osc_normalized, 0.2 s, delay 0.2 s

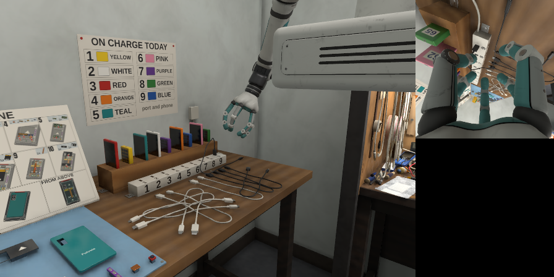R 599 -287 142, 26 42 -87, -78 62 7, 46, tips 0 -37 147, 52 -17 148, 20 29 146, -12 17 145, -25 -8 148. Base. Camera -32 560 354, 65 -72 -23, -74 -67 -1

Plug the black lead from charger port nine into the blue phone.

[0.005, -0.026, -0.005, -0.122, -0.109, 0.327, 0.54, 0.000, 0.045, -0.026, 0.000, 0.000, 0.000, -0.022, -0.035, -0.026, 0.000, 0.000, 0.000, 0.000, 0.000, 0.000, 0.000, 0.000, 0.000]
